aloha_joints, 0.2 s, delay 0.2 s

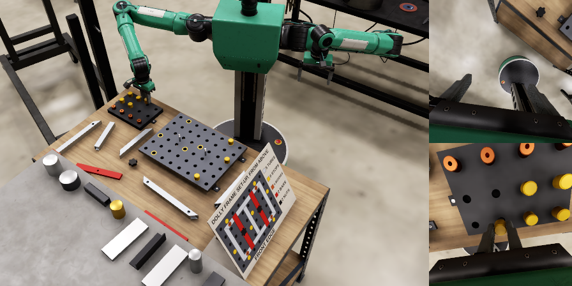R joints 61 99 -75 131 -96 77 -122, 349 -464 58, 0 0 -100, -41 -91 0, 23. L joints 126 72 -92 126 -61 109 -121, 382 333 332, 0 0 -100, 0 -100 0, 110. Torso joints 616. Base. Camera 1780 252 1411, -66 -17 -74, -22 97 -3
[2.202, 1.251, -1.598, 2.201, -1.058, 1.897, -2.107, 1.00, 1.068, 1.725, -1.303, 2.295, -1.670, 1.345, -2.127, 0.21, 0.616, 0.000, 0.000, 0.000]

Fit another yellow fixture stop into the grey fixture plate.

[2.201, 1.252, -1.599, 2.203, -1.059, 1.896, -2.107, 1.00, 1.153, 1.504, -1.208, 2.292, -1.629, 1.538, -1.938, 0.00, 0.617, 0.000, 0.000, 0.000]
